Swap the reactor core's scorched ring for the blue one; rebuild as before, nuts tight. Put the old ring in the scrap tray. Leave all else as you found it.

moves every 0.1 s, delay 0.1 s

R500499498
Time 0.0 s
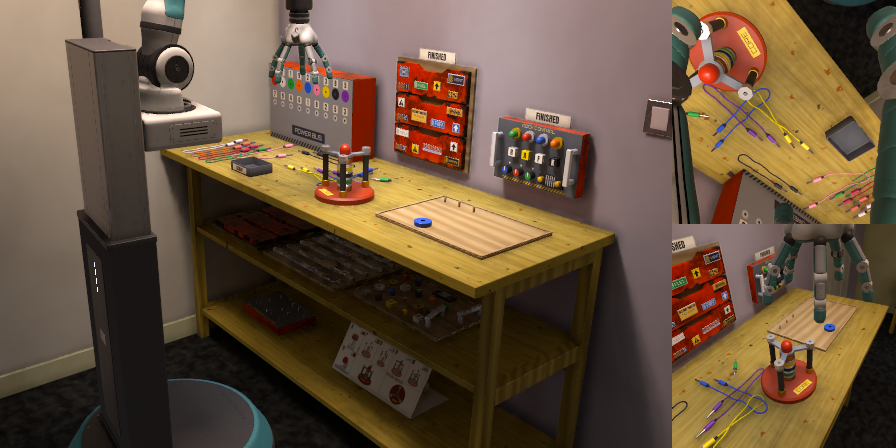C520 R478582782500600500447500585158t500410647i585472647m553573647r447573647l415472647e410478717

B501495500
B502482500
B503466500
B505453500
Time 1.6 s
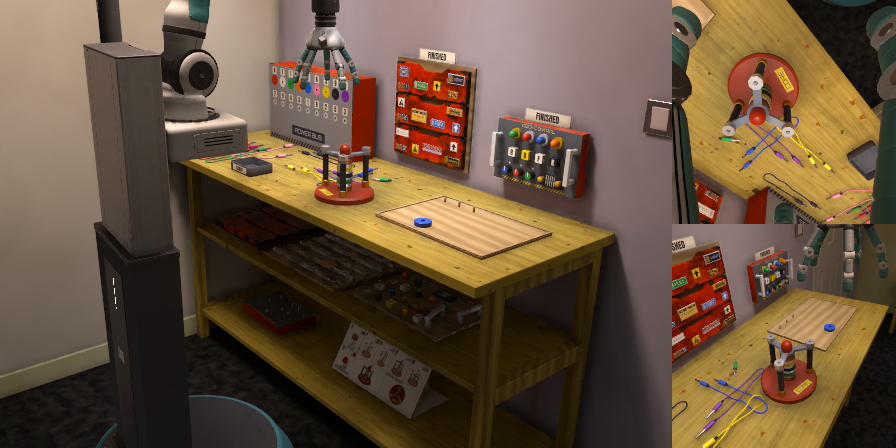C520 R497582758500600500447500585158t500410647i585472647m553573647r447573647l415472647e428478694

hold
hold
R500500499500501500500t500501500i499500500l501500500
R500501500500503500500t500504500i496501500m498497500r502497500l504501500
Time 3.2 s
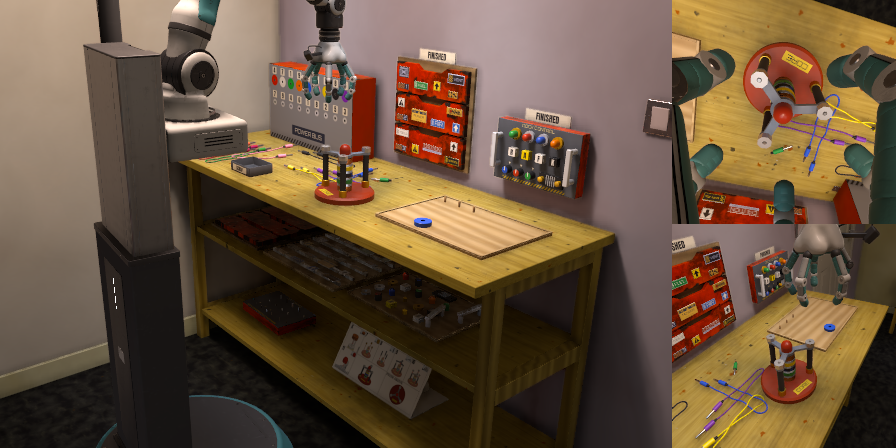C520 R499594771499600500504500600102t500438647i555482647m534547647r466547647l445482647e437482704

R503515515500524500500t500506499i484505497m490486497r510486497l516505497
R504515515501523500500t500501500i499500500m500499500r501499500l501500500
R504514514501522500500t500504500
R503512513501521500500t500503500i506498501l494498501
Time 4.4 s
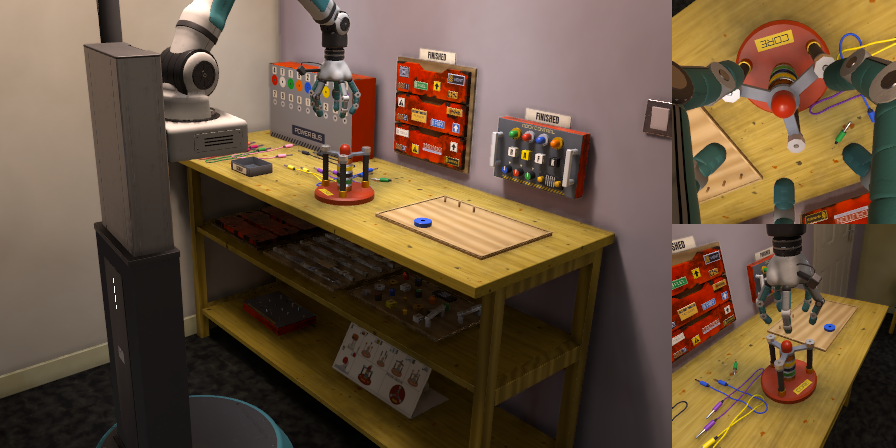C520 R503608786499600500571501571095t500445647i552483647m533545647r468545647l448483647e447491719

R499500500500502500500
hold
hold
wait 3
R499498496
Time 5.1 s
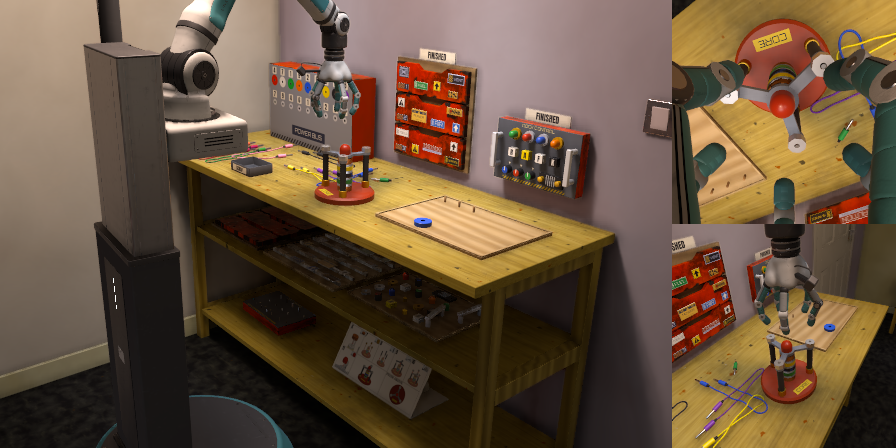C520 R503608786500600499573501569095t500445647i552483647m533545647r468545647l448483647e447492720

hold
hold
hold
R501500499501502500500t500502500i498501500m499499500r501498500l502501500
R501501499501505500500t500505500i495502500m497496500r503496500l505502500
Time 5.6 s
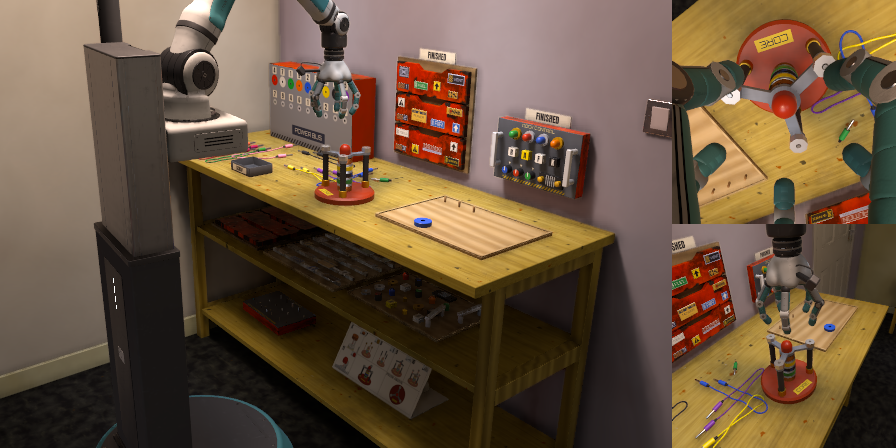C520 R503608786500600500573501569095t500445647i552483647m533545647r468545647l448483647e447492719

R502503498500509500500t500508500i492503500m495493500r505493500l508503500
R503505499500513500500t500510500i490503500m493491500r506491500l510503500
R504507499500519500500t500511500i489503500m493491500r507491500l511503500
R505509499500524500500t500511500i489504500m493490500r507490500l511504500
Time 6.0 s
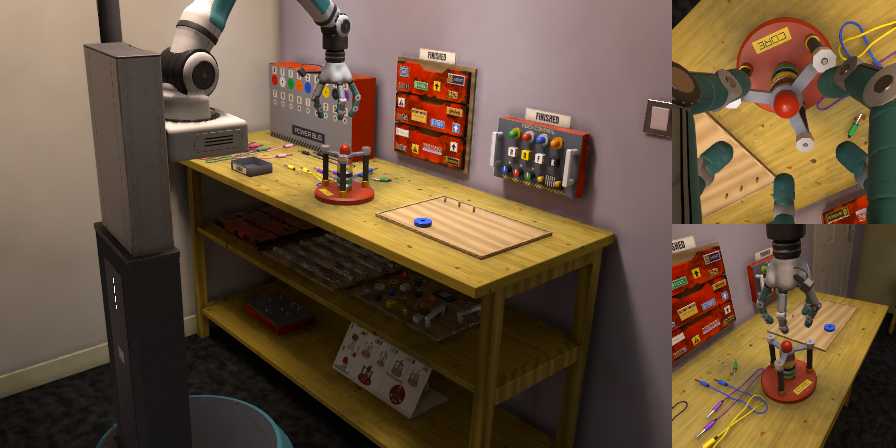C520 R504610786500600500581500559080t500452647i545485647m528539647r472539647l455485647e448492720

R506510499500527500500t500511500i489504500m493490500r507490500l511504500
R507511499500530500500t500505500i495502500m497496500r501498500l505502500
R507512499500531500500t500510497i485505495m491488495r509487495l515505495
R507512499500531499500t500501500i498500500m499498500r502498500l502500500
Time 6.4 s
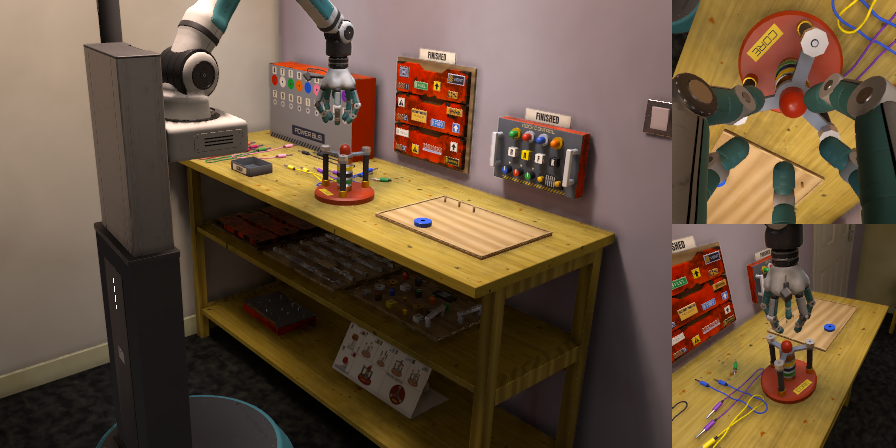C520 R506614786499600500597501524054t500465647i534489647m521529647r479529647l466489647e451495722

R506512499500531499500t500502500i499500500m499499500r501498500l501500500
R506511499501531500500t500512495i485505493m491487493r509487493l515505493
R506511499501529500500t500500501i500500501m500500501r500500501l500500501
R506510500500526500500t500502500i496501499m498497499r503497499l504501499
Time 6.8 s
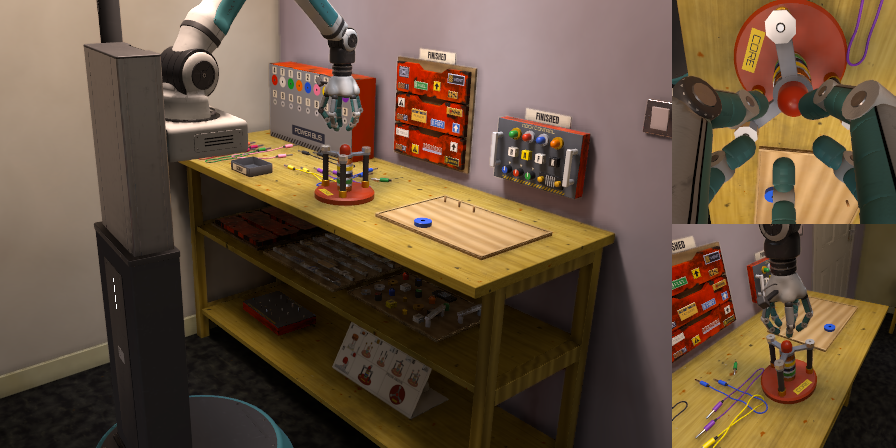C520 R509620786500600500597500478040t500471645i526492645m516522645r484522645l474492645e454498724

R505507500500521500500t500494503i508497504m505507504r495507504l492497504
R503506499500516500500m503504502
R502503498500511499500
R501502498500507499500
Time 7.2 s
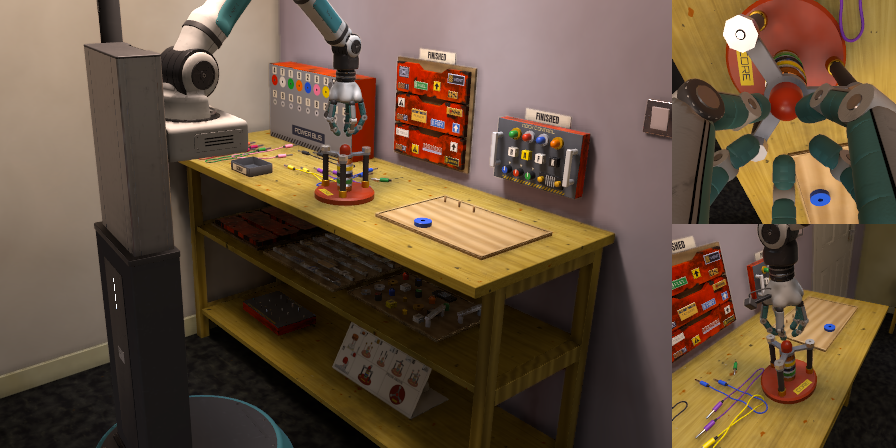C520 R511624787499600500585500448042t500470646i527491646m517523646r483523646l473491646e456500726

Ri501500500l499500500
R500499498501501500500
hold
hold
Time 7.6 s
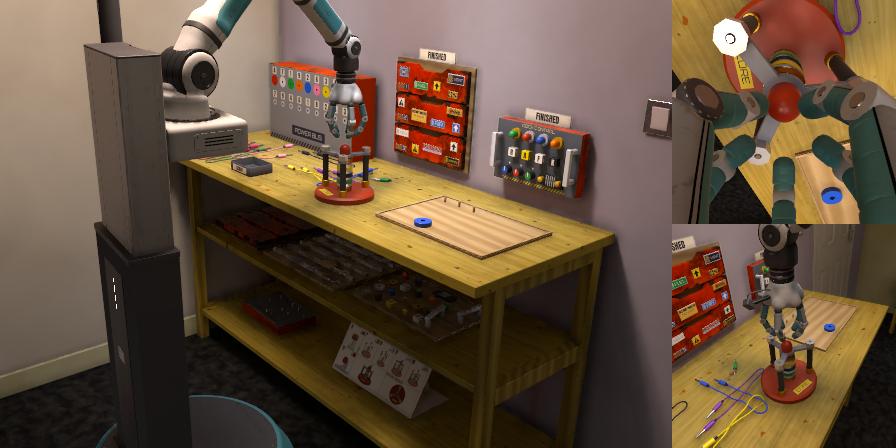C520 R512624787500600500582500442045t500469647i529491647m518524646r482524647l471491647e456501726

R500505499
R500511499
R499517499
R499519499
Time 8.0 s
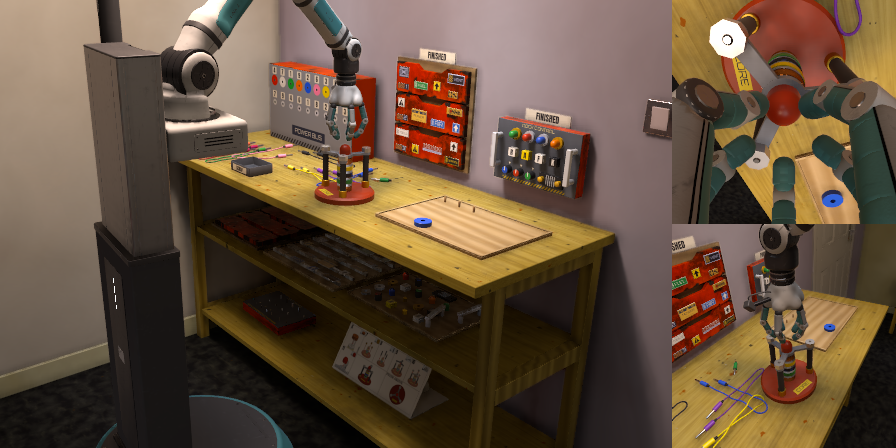C520 R512627787500600500582500442045t500469647i529491647m518524646r482524647l471491647e457502727

R499519498500500500500
R500516498
R500512499
R500509499
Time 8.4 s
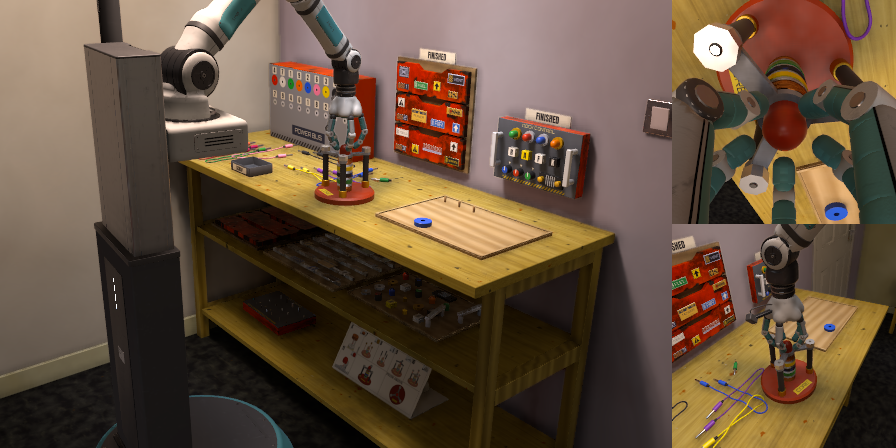C520 R512635787500600500582500442045t500469647i529491647m518524646r482524647l471491647e460505730

R500505498
hold
hold
hold
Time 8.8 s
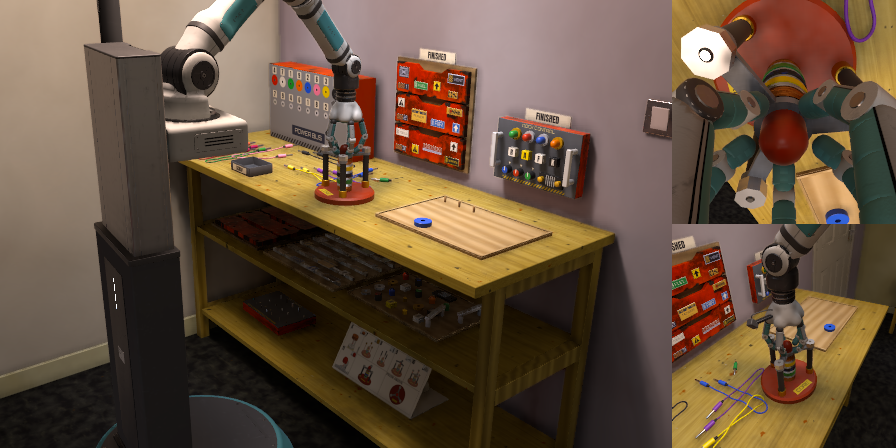C520 R512638787500600500582500442045t500469647i529491647m518524646r482524647l471491647e461507731

R499499499t500504500i497501500m498498500r502497500l503501500
Rt500507500i493502500m496495500r503496500l507502500
Rt500505500i495502500m497496500r503495500l505502500
Rt500505500i495502500m497496500r504495500l505502500
Rt500505500i495502500m497496500r504495500l505502500
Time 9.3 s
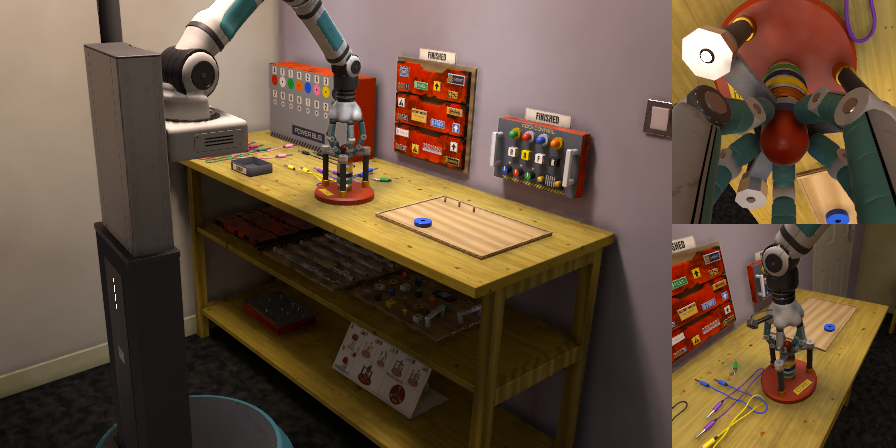C520 R512638787500600500582500442034t500475647i524492647m515521647r485520647l476492647e460507731

Rt500503499i495501498m497496498r503496498l505501498
Rt500512493i482506490m490486490r511485489l517505490
Rt500520488i472509481m483477482r517476481l527509482
Rm484478483r517478482
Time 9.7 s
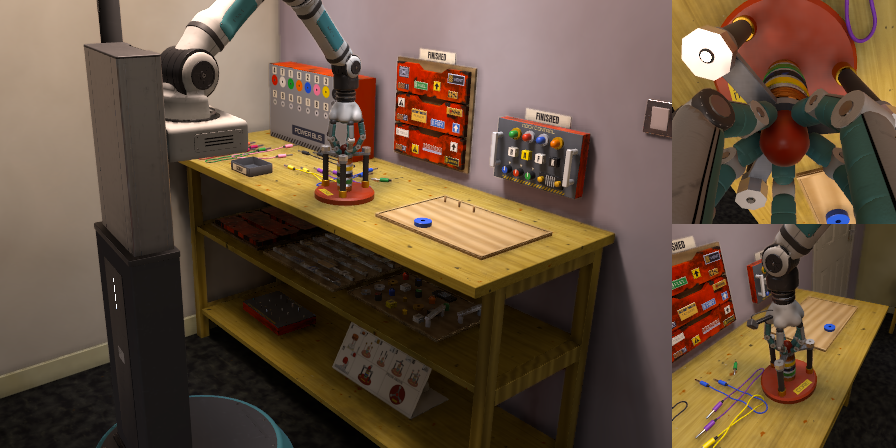C520 R512638787500600500582500442027t500479646i521493646m513518645r487517646l480493646e461507731

R500498499t500520488i472510480m483477481r518476480l527509481
Rt500521486i470511478m482475479r519475478l529509479
R500498499r520475478l530509479
Rt500522486i469512477m481474478r521474477l531509478
R500498499499500499500t500523485i467512475m480473476r521473475l532509476
R500498499498500497500i467513474m480472475r522472474l533509475
R500498499498500496500
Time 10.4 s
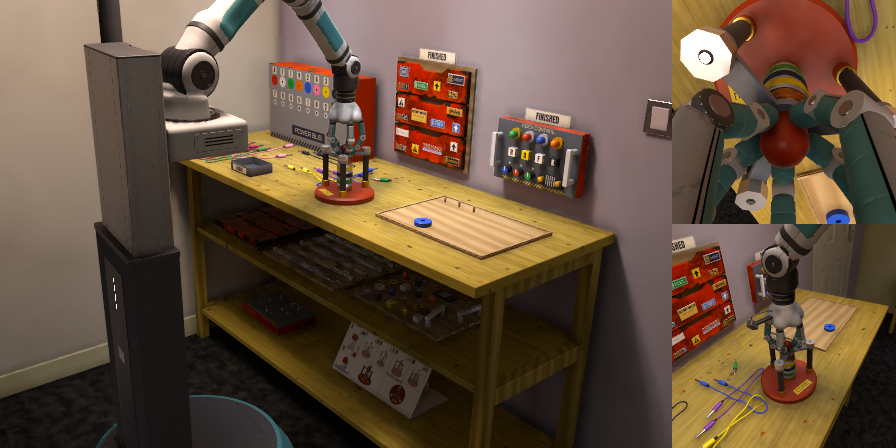C520 R512638787500600499582499442026t500480645i520493645m512517645r487517645l480494645e460507731

R500498499497500495500t500525483i465513472m479470472r523470471l535510472
R499498499496500495500t500525483i464514471m478469471r524470470l536510471
R499499499496500495500t500526482i464514470m478469470r525469469l537510470
R500499499497500494500
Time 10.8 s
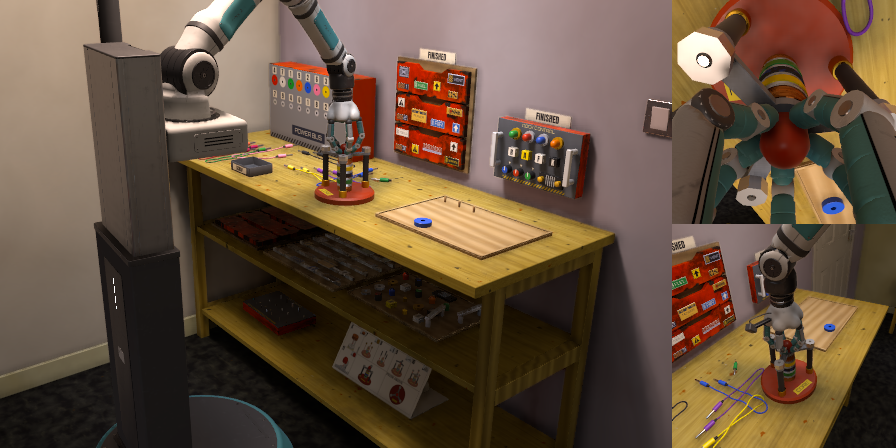C520 R512638787507600495581492443026t500480645i520493645m512517645r487517645l480494645e459507732

R500498498497500495500
R500498498498500496500
hold
R501498498500500500500
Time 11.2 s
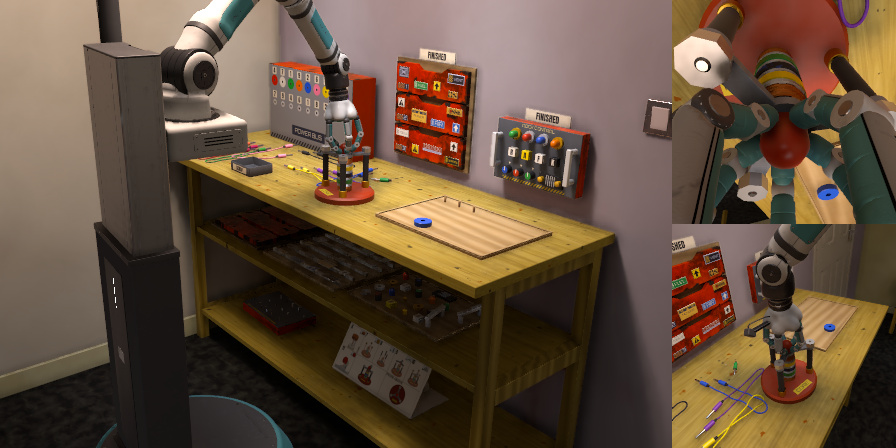C520 R511638787513599491581484443026t500480645i520493645m512517645r487517645l480494645e457507734

R502497498502500504500
R502496497505500507500
R502496497507500508500
R501497497506500508500
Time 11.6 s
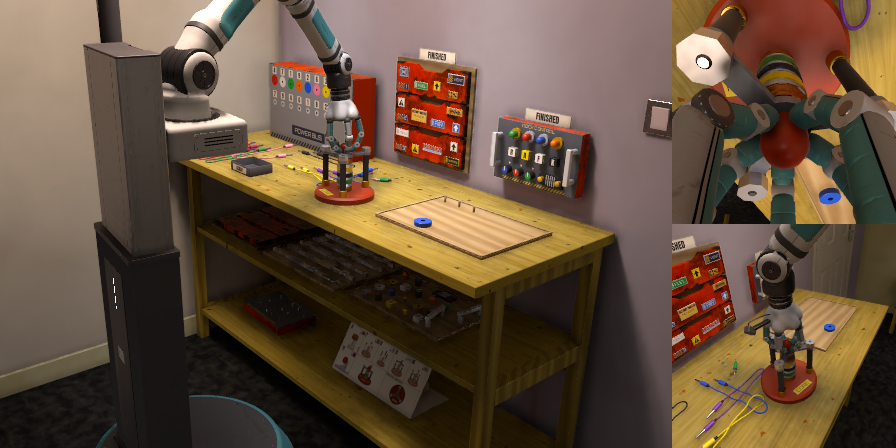C520 R512637787508599494581490442026t500480645i520493645m512517645r487517645l480494645e458506732

R501498498504500506500
hold
Ri464515470l537509470
hold
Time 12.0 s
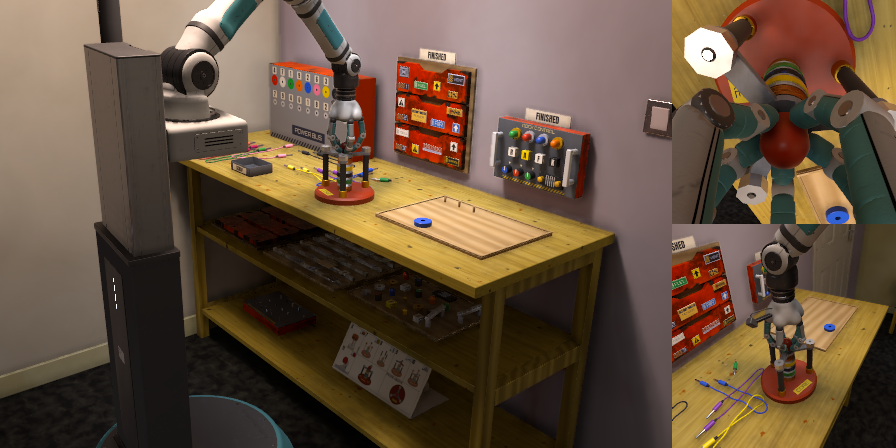C520 R512637787500600500582500442026t500480645i520493645m512517645r487517645l480494645e460506730

hold
R500492498t500522486i469514476m481472476r523474475l533507476
R500486498t500519489i472513480m483475480r521477479l529506480
R502483496501501500500t500517490i475513483m484477483r520479482l526505483
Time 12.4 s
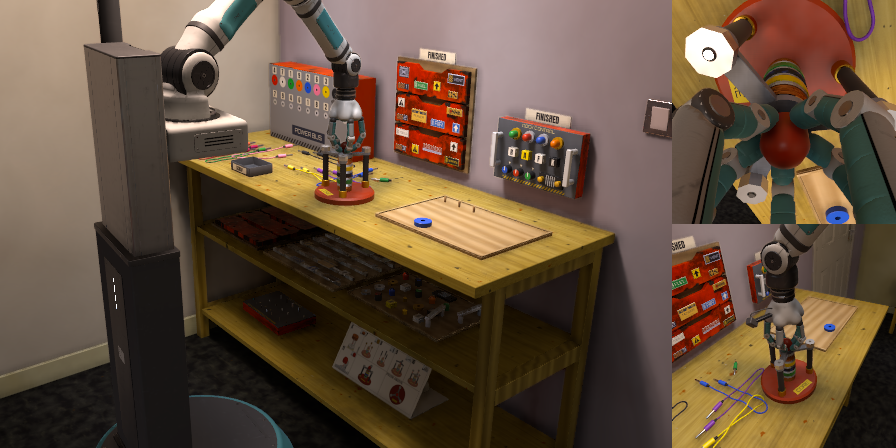C520 R512636787500600500582500442026t500480645i520493645m512517645r487517645l480494645e460506730

R506485493500502500500t500515492i477512485m486479485r518481484l524505485
R518488486500505500500t500514492i478512486m486480486r517482485l523504486
R530490479500507500500i479511486m487481486r517483486l522504487
R541493471500509500500t500513493i480511487m487482487r516484487l521504488
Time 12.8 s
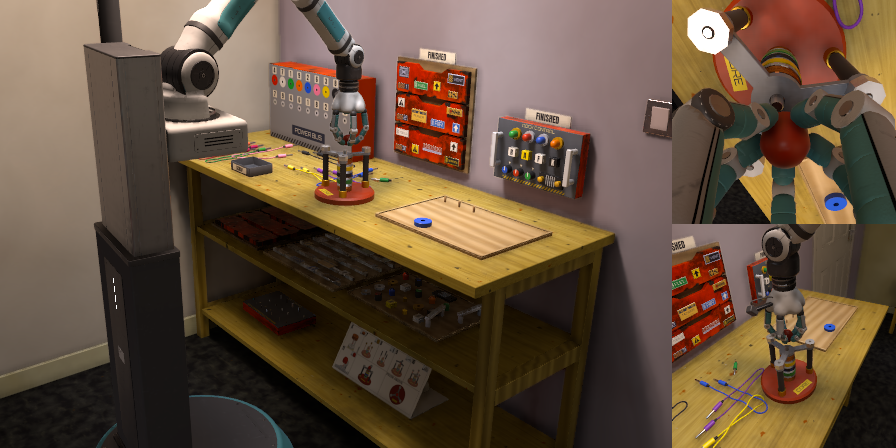C520 R515630784500600500579500439027t500479645i521493645m513518645r487517646l480494645e460503727

R547495465500510500500l520504488
R550497463500511500500i481511488m488483488l520503489
R551498463500511500500
R551500463500511500500t500512494r516485488l519503489
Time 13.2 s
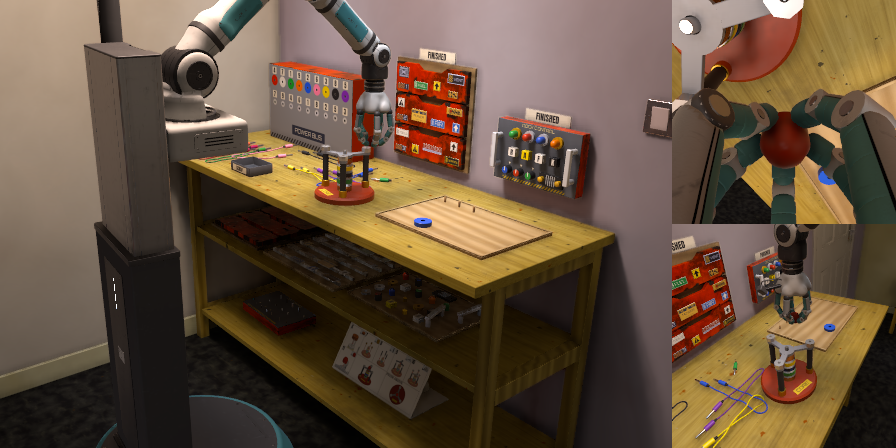C520 R535628771500600500570500428027t500479645i521493646m513518645r487517646l480494645e468506721

R551502463500511500500
R550506463500512499500
R549513464500513499500
R546523466500513499500
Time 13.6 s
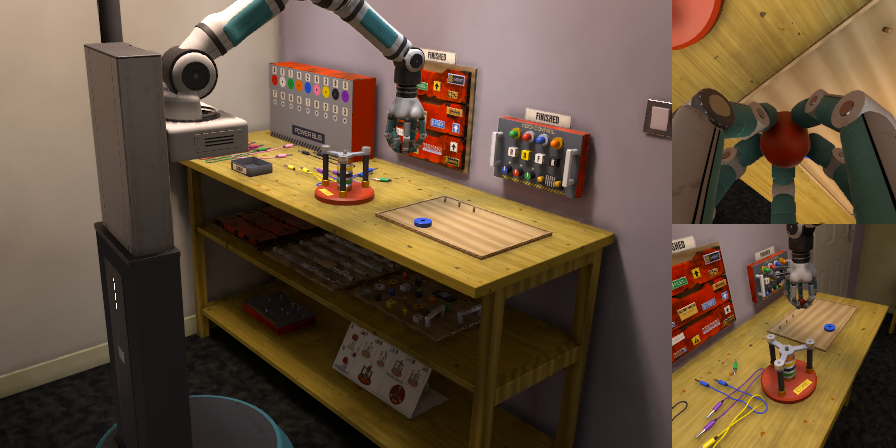C520 R557629756499600500557501418027t500479645i521493646m513518645r487517646l480494645e479514715

R541532470500514499500
R534542475499514499500
R526550481499514499500
R516553488500513499500
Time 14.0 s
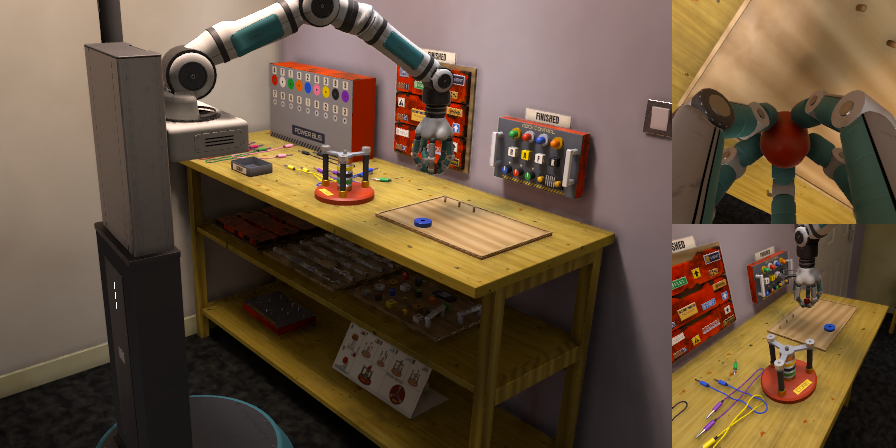C520 R575643743500600500539500408027t500479645i521493646m513518645r487517646l480494645e491530711

R509551493501511499500
R503541497500508499500
R500530499500505499500
R499519500
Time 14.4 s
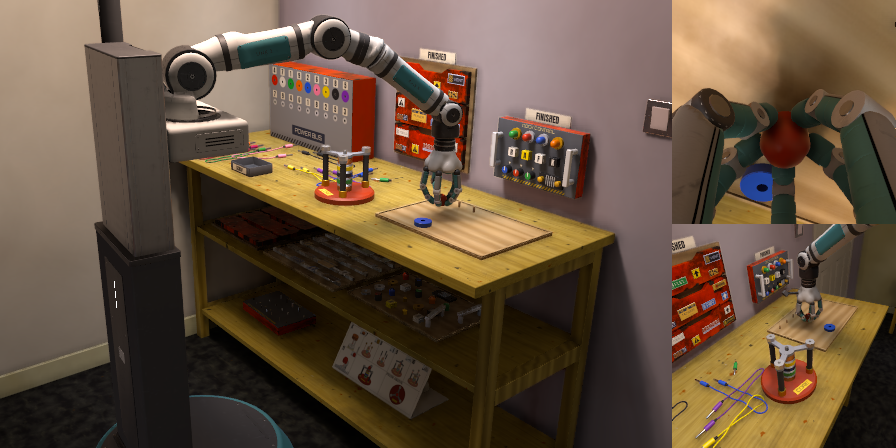C520 R580664739499600500523500403027t500479645i521493646m513518645r487517646l480494645e498548710

R499513499
R499506499
hold
hold
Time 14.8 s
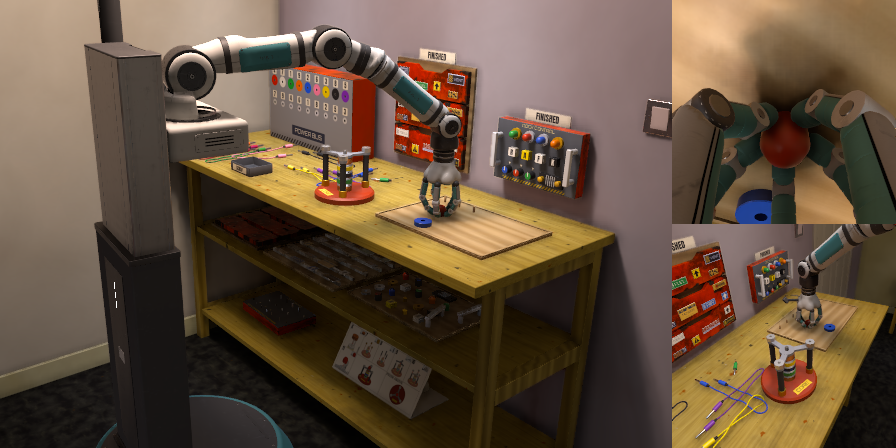C520 R580671739500600500521500402027t500479645i521493646m513518645r487517646l480494645e498553710

hold
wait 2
R499498501
hold
hold
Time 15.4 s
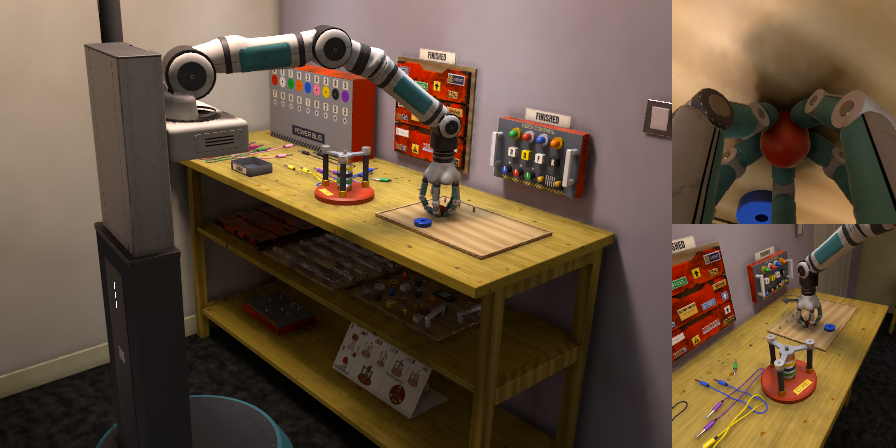C520 R580670739500600500522500402027t500479645i521493646m513518645r487517646l480494645e498553710

hold
Rt500506497i490506495m494491495r508493495l510502496
Rt500499500i499500500m500499500r500499500l501500500
Ri501500500m500501500r500501500l499500500
hold
Rt500500499i500500499m500500499r500500499l500500499
Rt500499499i501500499m500500499r500500499l500499499
Rt500495500i505499500m503503500r497504500l496498500
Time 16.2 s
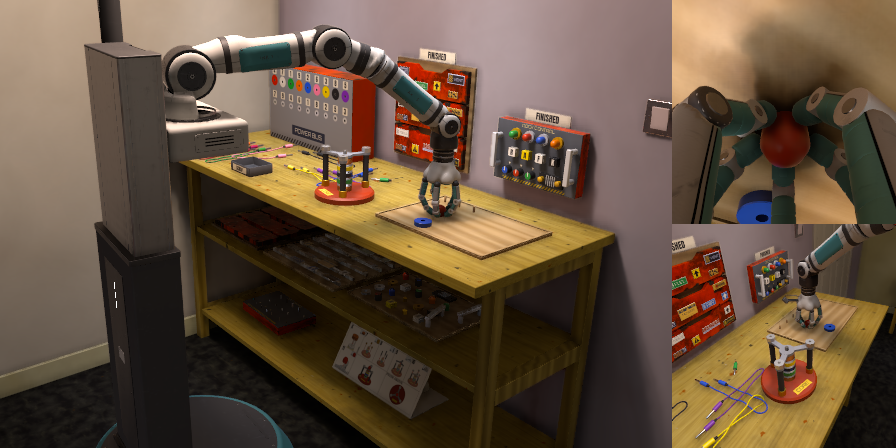C520 R580670739500600500522500402031t500477645i523492646m514520646r485519646l478493646e498553711

Rt500492501i507498500m505506500r496506500l493497500
Rt500494501i506499501m504505501l493498501
Rt500497501i503499501r498503501
hold
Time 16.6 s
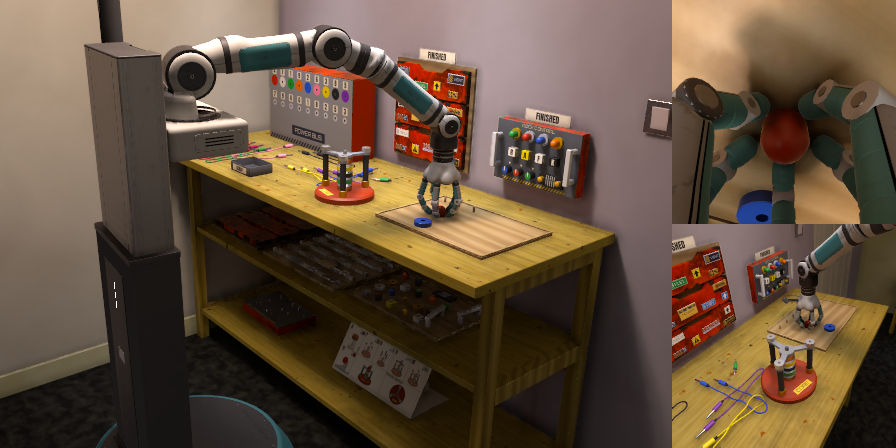C520 R580670739500600500522500402044t500470646i529491646m518525646r482524646l472491646e498553711

R499498499
hold
hold
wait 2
R499492500t500503500i497501500m498497500r503497500l502501500
